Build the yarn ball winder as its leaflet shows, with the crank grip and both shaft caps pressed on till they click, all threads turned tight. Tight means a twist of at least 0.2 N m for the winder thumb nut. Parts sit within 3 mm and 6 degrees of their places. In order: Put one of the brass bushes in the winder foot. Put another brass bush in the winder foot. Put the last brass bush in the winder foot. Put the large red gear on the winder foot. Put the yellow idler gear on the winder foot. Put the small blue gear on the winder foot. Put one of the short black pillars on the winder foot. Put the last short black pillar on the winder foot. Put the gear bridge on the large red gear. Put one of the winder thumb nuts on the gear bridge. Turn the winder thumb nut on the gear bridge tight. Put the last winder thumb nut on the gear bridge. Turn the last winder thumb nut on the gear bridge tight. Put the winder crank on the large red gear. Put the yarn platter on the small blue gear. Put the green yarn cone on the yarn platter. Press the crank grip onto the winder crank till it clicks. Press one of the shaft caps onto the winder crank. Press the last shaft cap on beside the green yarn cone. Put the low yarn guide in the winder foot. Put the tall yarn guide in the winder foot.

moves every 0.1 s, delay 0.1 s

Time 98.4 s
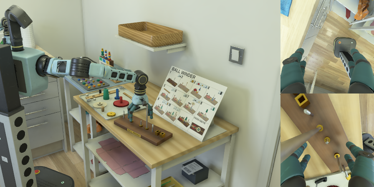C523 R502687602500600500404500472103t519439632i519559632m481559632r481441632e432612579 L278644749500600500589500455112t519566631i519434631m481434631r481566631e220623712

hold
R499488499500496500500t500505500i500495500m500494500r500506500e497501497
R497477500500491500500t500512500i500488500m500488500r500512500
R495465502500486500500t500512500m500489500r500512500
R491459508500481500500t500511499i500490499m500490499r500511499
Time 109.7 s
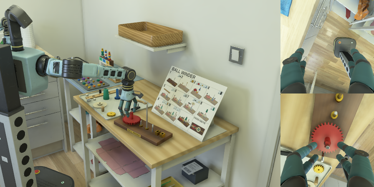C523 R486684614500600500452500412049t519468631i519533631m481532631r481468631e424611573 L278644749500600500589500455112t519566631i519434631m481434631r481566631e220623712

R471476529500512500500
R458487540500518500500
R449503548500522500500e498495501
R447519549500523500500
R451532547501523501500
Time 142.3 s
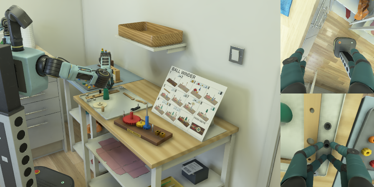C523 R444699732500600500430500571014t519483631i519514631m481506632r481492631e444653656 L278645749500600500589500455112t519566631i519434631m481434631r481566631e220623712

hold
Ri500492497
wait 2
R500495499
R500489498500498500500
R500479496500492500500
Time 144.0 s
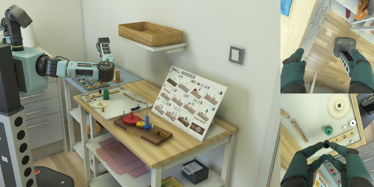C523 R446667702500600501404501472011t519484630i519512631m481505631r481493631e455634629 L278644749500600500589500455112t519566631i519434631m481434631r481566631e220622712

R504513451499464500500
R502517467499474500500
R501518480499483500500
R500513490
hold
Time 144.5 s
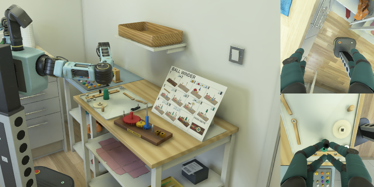C523 R447672689500600501419500442011t519484630i519512631m481505631r481493631e454631615 L278644749500600500589500455112t519566631i519434631m481434631r481566631e220622712

hold
hold
hold
B500499500
B496493500
B490482499
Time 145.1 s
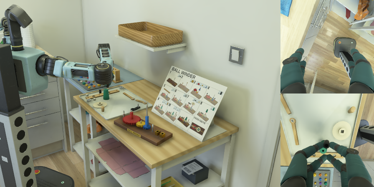C523 R447673689500600500420500440011t519484630i519512631m481505631r481493631e454631614 L278644749500600500589500455112t519566631i519434631m481434631r481566631e220622712

B483468499
R503500494 B477457499
B472449499
B470445498
B470445498
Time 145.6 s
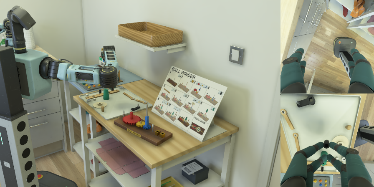C523 R460673670500600500420500441011t519484630i519512631m481505631r481493631e468631592 L292644730500600500589500454112t519566631i519434631m481434631r481566631e235622691

B472449498
B476456498
B483467499
B490480500
hold
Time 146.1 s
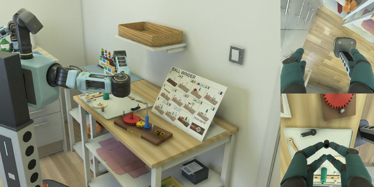C523 R475674648500600501419500441011t519484630i519512631m481505631r481493631e480631574 L306644710500600500589500454112t519566631i519434631m481434631r481566631e247622674

hold
hold
hold
hold
hold
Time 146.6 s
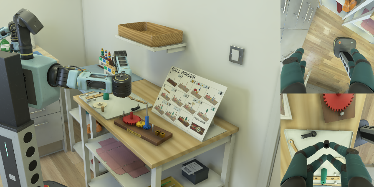C523 R475673648500600500419500441011t519484630i519512631m481505631r481493631e481631573 L307645710500600500589500454112t519566631i519434631m481434631r481566631e248622673

hold
hold
R500491492
R501484482
R501484464
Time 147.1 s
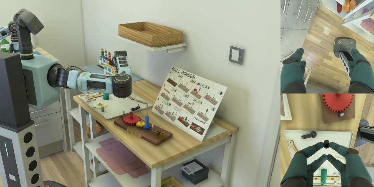C523 R475672647500600500419500441011t519484630i519512631m481505631r481493631e481630571 L307645709500600500589500454112t519566631i519434631m481434631r481566631e248622673

R501492449500499500500
R500505446
R500515451
R500520466
R500520480
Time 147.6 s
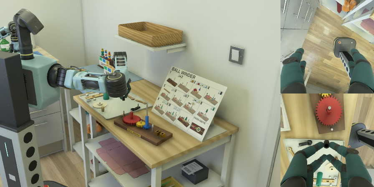C523 R476671632500600501420501440011t519484630i519512631m481505631r481493631e475623555 L307644709500600500589500454112t519566631i519434631m481434631r481566631e248622673

R500514490
hold
hold
R499501498
hold
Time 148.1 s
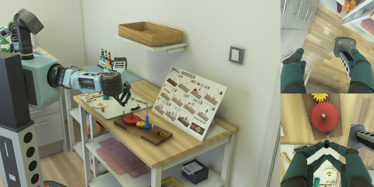C523 R476676627500600500420500440011t519484630i519512631m481505631r481493631e472620550 L307644709500600500589500454112t519566631i519434631m481434631r481566631e248622673

hold
hold
hold
R499499500
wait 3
R500506496
R501512494
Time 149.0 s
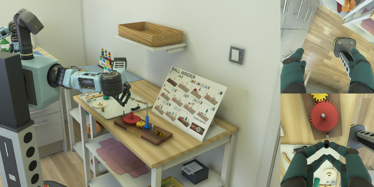C523 R476677627500600500420500440011t519484630i519512631m481505631r481493631e472620550 L307644709500600500589500454112t519566631i519434631m481434631r481566631e248622673

R501516492i500493498m500492497
R501516494
R500514495
R500513497
R500516498
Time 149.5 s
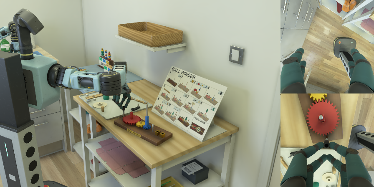C523 R476682625500600500420500440011t519485630i519512631m481505631r481493631e471619549 L307644709500600500589500454112t519566631i519434631m481434631r481566631e248622673

R500520499
R500525499
R500526500
R499523499
R499518499
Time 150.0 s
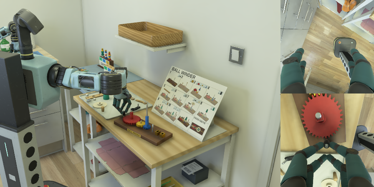C523 R476690625500600500420500440011t519485630i519512631m481505631r481493631e471620550 L307644709500600500589500454112t519566631i519434631m481434631r481566631e248622673

R499511499
hold
hold
hold
hold
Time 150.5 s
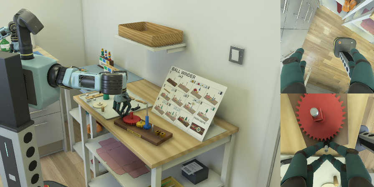C523 R476694625500600500420500440011t519485630i519512631m481505631r481493631e472620551 L307644709500600500589500454112t519566631i519434631m481434631r481566631e248622673

Rt500502499i500496498m500496498r500504498
Rt500501500i500501500m500499500r500499500
Rt500498500i500502500m500502500r500498500
Rt500496500i500504500m500504500r500496500
Rt500495500i500504500m500505500r500496500
Rt500497500i500504500m500508500r500493500
Rt500501500m500510500r500493500
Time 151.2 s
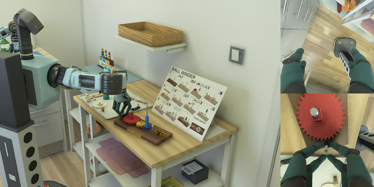C523 R476694625500600500420500440020t519480630i519516631m481509631r481488631e472620551 L307644709500600500589500454112t519566631i519434631m481434631r481566631e248622673

hold
R500494499
R500485499r500498500
R499477500t500500501
R498473502
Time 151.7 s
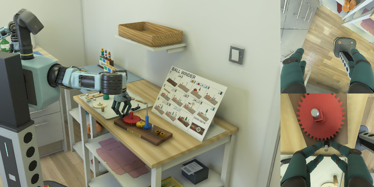C523 R476692625500600500420500440020t519482630i519518631m481518631r481482631e471620550 L307644709500600500589500454112t519566631i519434631m481434631r481566631e248622673

R493474512
R487479527
R478483546500499500500
R470486562501497501500
R465486574502495501500e528542580
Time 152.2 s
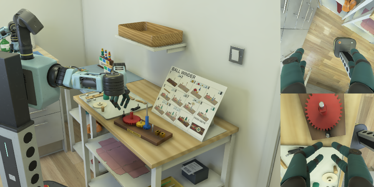C523 R473684631500600500420500440021t519481631i519518631m481518631r481481631e475623555 L307644709500600500589500454112t519566631i519434631m481434631r481566631e248622673

R461486579503493502500e521538588
R459485581503491502500
R457485581504490503500
R457486581504490503500
R456487581504490503500
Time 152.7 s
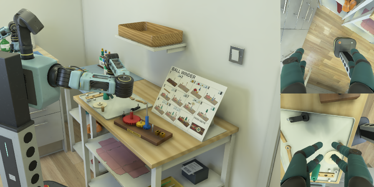C523 R460679660497600502425499433021t519481631i519518631m481518631r481481631e482637587 L307644709500600500589500454112t519566631i519434631m481434631r481566631e248622673

R457490581504490503500
R457494582504490503500
R459502582504490503500
R460512581504490503500
R463521577504491502500
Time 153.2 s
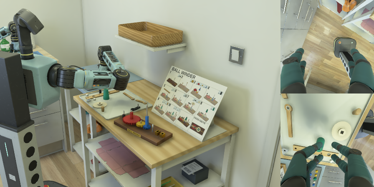C523 R444676691492600504435498424021t519481631i519518631m481518631r481481631e474640620 L307645709500600500589500454112t519566631i519434631m481434631r481566631e248622672

R466529572504492502500
R471534561
R478536549
R485534534
R492529521
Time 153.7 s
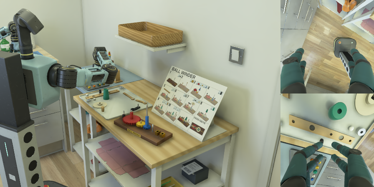C523 R430686718489599506442498418021t519481631i519518631m481518631r481481631e456641641 L307645709500600500589500454112t519566631i519434631m481434631r481566631e248622672

R497522510
hold
R501507501
hold
hold
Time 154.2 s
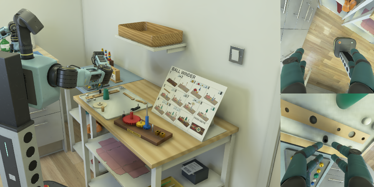C523 R428694723489599507442499418021t519481631i519518631m481518631r481481631e450643644 L307645709500600500589500454112t519566631i519434631m481434631r481566631e248622672

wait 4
R501499498
hold
hold
hold
R503504499501499500500
R505509500
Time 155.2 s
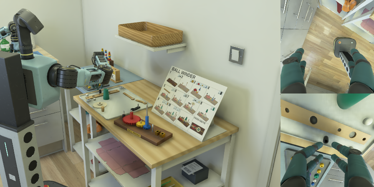C523 R428694723489599508442500418021t519481631i519518631m481518631r481481631e450643644 L307645709500600500589500454112t519566631i519434631m481434631r481566631e248622672

R505513500
R503512499
R501509499500500501500
hold
hold
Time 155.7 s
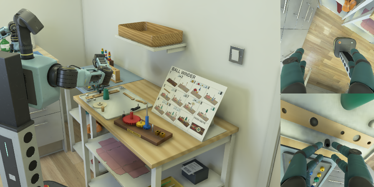C523 R430698724489599508443500418021t519481631i519518631m481518631r481481631e450644644 L307645709500600500589500454112t519566631i519434631m481434631r481566631e248622672

hold
hold
Rt500506500i500495500m500495500r500505500
hold
Rt500506500i500495500m500495500r500505500
Rt500501500i500499500m500495500r500505500
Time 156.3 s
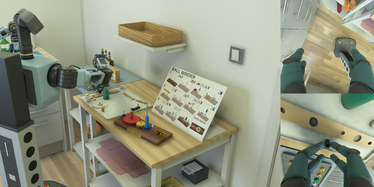C523 R430699724488599508443500418013t519486632i519515632m481514631r481486631e450645644 L307645709500600500589500454112t519566631i519434631m481434631r481566631e248622672

Rm500495500r500505500
Rm500495500r500505500
Rm500495500r500505500
Rm500495500r500505500
R500499498t500502499i500497499m500499499r500501499
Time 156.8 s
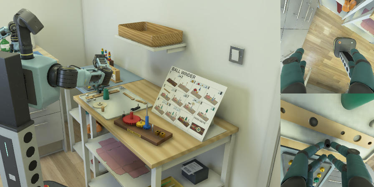C523 R430699724488599508443500418013t519486632i519516632m481507631r481492631e450645644 L307645709500600500589500454112t519566631i519434631m481434631r481566631e248622672

Rt500506498i500492497m500495497r500505497
Rt500507497i500490496m500493496r500507496
hold
hold
R501495499
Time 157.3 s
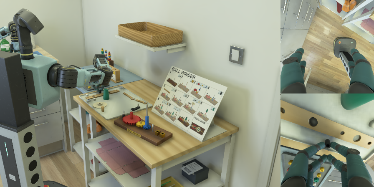C523 R429698724488599508443500418011t519488631i519515631m481506630r481494630e450645644 L307645709500600500589500454112t519566631i519434631m481434631r481566631e248622672

R501490498
R504484497
R508481494
R513479490
R519476486
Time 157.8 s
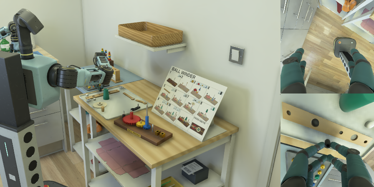C523 R431694723488599508443500418011t519488631i519515631m481506630r481494630e451643644 L307645709500600500589500454112t519566631i519434631m481434631r481566631e248622672

R529470479
R539463471
R548458462
R554456454500501500500
R557460447500507500500
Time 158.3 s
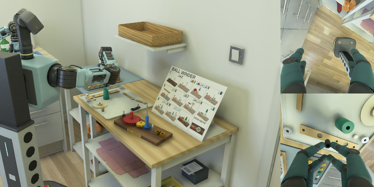C523 R443682714488599509443500418011t519488631i519515631m481506630r481494630e461640636 L307645709500600500589500454112t519566631i519434631m481434631r481566631e248622672

R557466441499515500500
R556475435499527500500
R556482431499538500500
R555489428499546500500
R555494427499550501500
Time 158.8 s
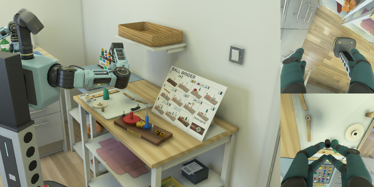C523 R464671692491599512422501437011t519488631i519515631m481506630r481494630e477637615 L307645709500600500589500454112t519566631i519434631m481434631r481566631e248622672

R554496427499551501500
R554497427499552501500
R555497428499551500500
R555497428499551500500
R555496428499550500500
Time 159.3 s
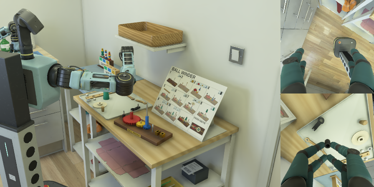C523 R485669666500599515400500498011t519488631i519515631m481506630r481494630e483634586 L307644709500600500589500454112t519566631i519434631m481434631r481566631e248622672

R554495429500549500500
R553494428500549500500
R552494428500548500500
R551494426499548500500
R549494425499548500500
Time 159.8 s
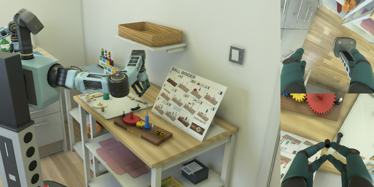C523 R506668639508599512419500558011t519488631i519515631m481506630r481494630e478626563 L307644709500600500589500454112t519566631i519434631m481434631r481566631e248622673

R546494424499548500500e479482465
R541496422499548500500e478485467
R534498419500548500500
R527501417500547500500
R517505419500545500500
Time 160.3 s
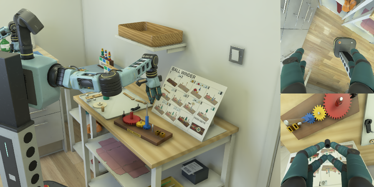C523 R523666610513599505469499595011t519488631i519515631m481506630r481494630e470619548 L307644709500600500589500454112t519566631i519434631m481434631r481566631e248622673

R508510425499542500500
R500516438499536500500
R495521452499529499500
R494522469e486498488
R494520482499510500500e492501493
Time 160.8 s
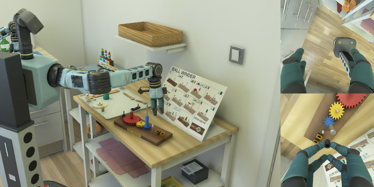C523 R526671585514599498518500598011t519488631i519515631m481506630r481494630e460613538 L307644709500600500589500454112t519566631i519434631m481434631r481566631e248622673

Re496503496
R498507497
R499503499
hold
hold
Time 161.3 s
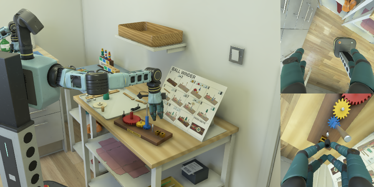C523 R525676582514599496523501597011t519488631i519515631m481506630r481494630e458614536 L307644709500600500589500454112t519566631i519434631m481434631r481566631e248622673

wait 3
R499499500
R498499501
hold
hold
Rt500505499i500490496
hold
